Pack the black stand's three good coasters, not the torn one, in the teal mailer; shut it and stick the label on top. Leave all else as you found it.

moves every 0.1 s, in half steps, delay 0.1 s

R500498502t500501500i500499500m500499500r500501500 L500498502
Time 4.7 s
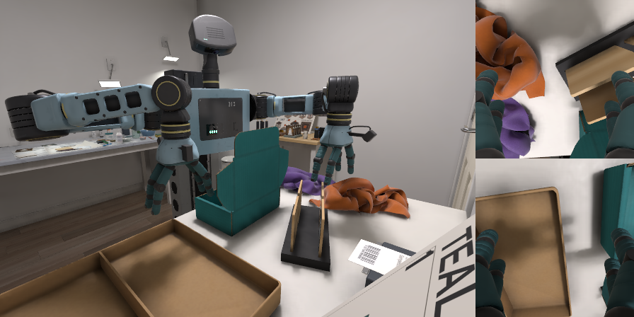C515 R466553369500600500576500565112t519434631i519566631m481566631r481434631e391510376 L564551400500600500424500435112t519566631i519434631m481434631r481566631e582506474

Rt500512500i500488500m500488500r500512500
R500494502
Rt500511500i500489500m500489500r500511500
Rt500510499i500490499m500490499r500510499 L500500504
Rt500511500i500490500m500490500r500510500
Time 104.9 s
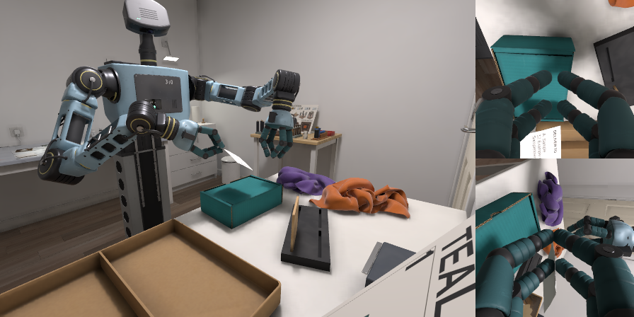C515 R483535419580542543537409520000t519493630i519506630m481507631r481493630e372547409 L527543425484597484570500428005t518510631i519489631m481489631r481510631e515501507

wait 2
R498498502
hold
R502506502 L496500500
R506518499500502500500 L491504495502500498500
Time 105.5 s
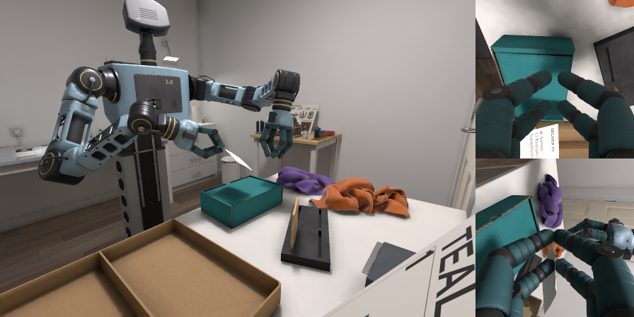C515 R483535420579542544537409520000t519493630i519506630m481507631r481493630e372547409 L527543425484597484570500428005t518510631i519489631m481489631r481510631e515501507

R512538499500504500500 L487508487
R518558496498506500500 L480514480504502496500
R518568496 L475516475505502493500
R514570496498504500500 L473518473505502493500
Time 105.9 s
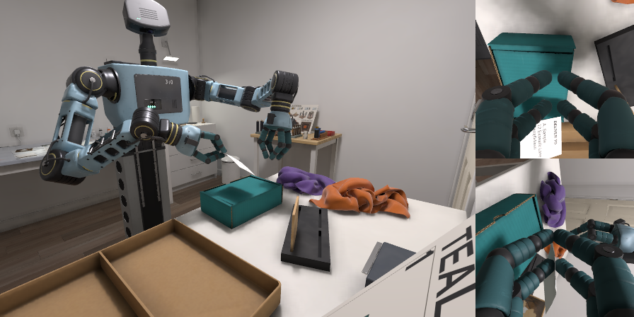C515 R485540419580542543537409520000t519493630i519506630m481507631r481493630e372548411 L525544424485598485570500428005t518510631i519489631m481489631r481510631e514502505

R508566499 L471518473505502493500
R504560500e494512523 L471518471505502493500
R500552500 L471520471505502493500
R498542500 L473520473505502493500
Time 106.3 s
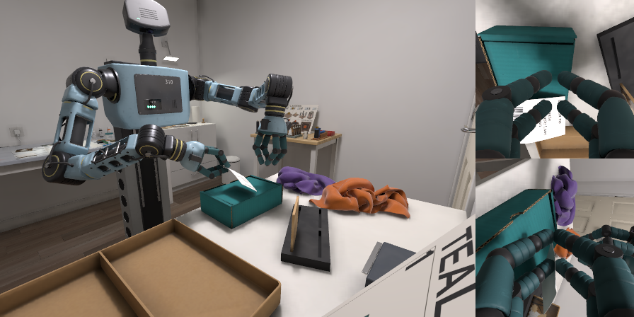C515 R487551419581542541538409520000t519493630i519506630m481507631r481493630e371550414 L521547419488599489569500427005t518510631i519489631m481489631r481510631e511502500

R498528500 L473518473505502493500
R498518502 L473518473505502493500
L473516475505502493500
L477514478503502494500
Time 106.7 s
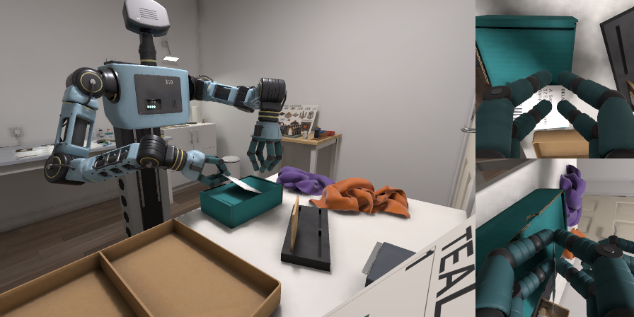C515 R487557419581542541538409520000t519493630i519506630m481507631r481493630e370551416 L517551414491599492568500427005t518510631i519489631m481489631r481510631e507502493

L478514480503502494500
L474520479505502493500
L465530474507500491500
L456544465509500489500
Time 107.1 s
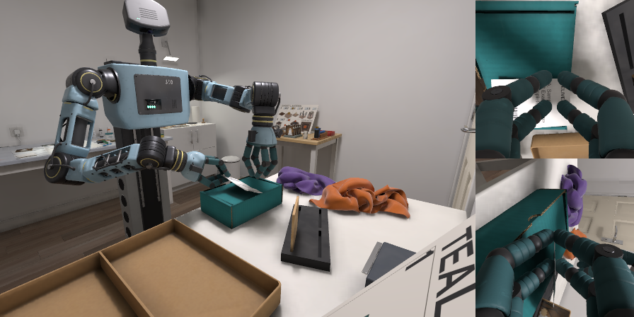C515 R487558419581543541538410520000t519493630i519506630m481507631r481493630e370551416 L513554410494600495567500426005t518510631i519489631m481489631r481510631e503501488

L456550467507500491500
L467550477505500493500
L481540490502500496500
L492532501
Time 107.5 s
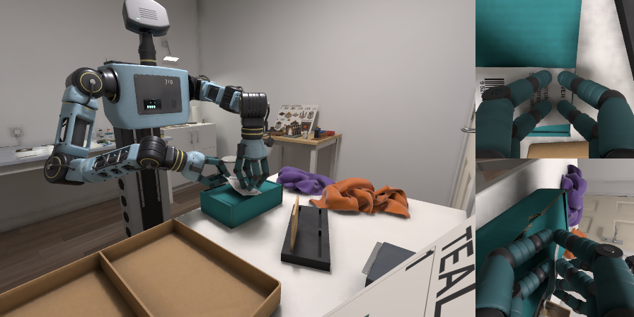C515 R487558419581543541538410520000t519493630i519506630m481507631r481493630e370551416 L507561405499600500567501426005t518510631i519489631m481489631r481510631e493502480

L498520504
hold
L498516504r500500501
Li500501500m500501500
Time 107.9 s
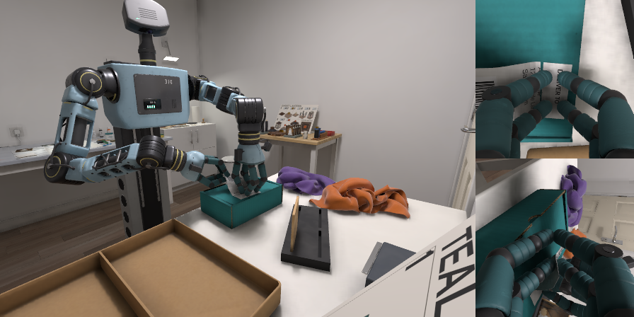C515 R486557419581543541538410520000t519493630i519506630m481507631r481493630e370551416 L506564404500600500567499426005t518511630i519490631m481490631r481510630e492503479

Lt500497499i500506498m500506498r500495499
Lt500494498i500511496m500511496r500491497
Li500512495m500511496r500490496
hold
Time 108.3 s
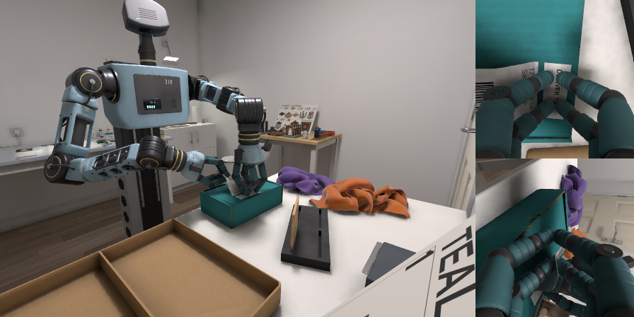C515 R486558419581543541538410520000t519493630i519506630m481507631r481493630e370551416 L506564404501600499567499426000t518508630i519493630m481493630r481508629e492503479

R500498502t500501500i500498499m500497499r500502499 Lt500498499i500504498m500504498r500495498
Rt500497500i500503500m500502499r500498500 Lt500499500i500502499m500503499r500497499
Rt500493501i500508501m500507500r500493501 Li500501499m500501499
Rt500492501i500510501m500509501r500491501 Lm500502499
